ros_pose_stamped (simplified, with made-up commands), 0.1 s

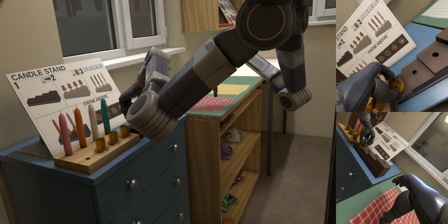R 437 -330 842, 27 14 -95, 84 45 31, 96, tips 15 -12 123, 21 106 124, 4 106 125, -13 107 122, -28 104 102. L 552 31 824, 2 3 -100, -100 -1 -2, 22, tips 15 -27 125, 24 -66 126, 6 -63 126, -10 -41 62, -21 -40 56. Base. Camera -28 791 1121, 48 -83 -29, -87 -48 -8
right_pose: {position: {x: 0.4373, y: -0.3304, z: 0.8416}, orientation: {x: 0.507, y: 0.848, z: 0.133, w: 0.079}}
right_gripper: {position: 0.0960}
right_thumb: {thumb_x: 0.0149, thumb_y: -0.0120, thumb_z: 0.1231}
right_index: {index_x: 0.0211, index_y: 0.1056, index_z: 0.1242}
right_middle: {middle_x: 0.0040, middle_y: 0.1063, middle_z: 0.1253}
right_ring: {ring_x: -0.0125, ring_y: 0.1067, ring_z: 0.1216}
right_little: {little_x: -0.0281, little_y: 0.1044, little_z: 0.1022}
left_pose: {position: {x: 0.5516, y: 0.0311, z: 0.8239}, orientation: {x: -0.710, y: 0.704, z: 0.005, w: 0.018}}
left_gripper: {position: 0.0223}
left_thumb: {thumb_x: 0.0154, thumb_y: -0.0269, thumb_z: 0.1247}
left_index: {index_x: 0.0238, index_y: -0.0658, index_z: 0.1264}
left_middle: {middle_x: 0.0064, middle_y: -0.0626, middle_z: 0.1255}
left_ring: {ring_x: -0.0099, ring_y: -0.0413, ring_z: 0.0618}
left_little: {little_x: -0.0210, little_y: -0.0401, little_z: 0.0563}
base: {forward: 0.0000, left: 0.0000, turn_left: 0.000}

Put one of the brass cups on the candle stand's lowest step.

right_pose: {position: {x: 0.4373, y: -0.3303, z: 0.8415}, orientation: {x: 0.507, y: 0.848, z: 0.132, w: 0.080}}
left_pose: {position: {x: 0.5515, y: 0.0311, z: 0.8244}, orientation: {x: -0.710, y: 0.704, z: 0.005, w: 0.018}}
left_gripper: {position: 0.0069}
left_thumb: {thumb_x: 0.0163, thumb_y: -0.0323, thumb_z: 0.1235}
left_index: {index_x: 0.0230, index_y: -0.0602, index_z: 0.1250}
left_middle: {middle_x: 0.0064, middle_y: -0.0621, middle_z: 0.1253}
left_ring: {ring_x: -0.0099, ring_y: -0.0413, ring_z: 0.0622}
left_little: {little_x: -0.0206, little_y: -0.0401, little_z: 0.0565}
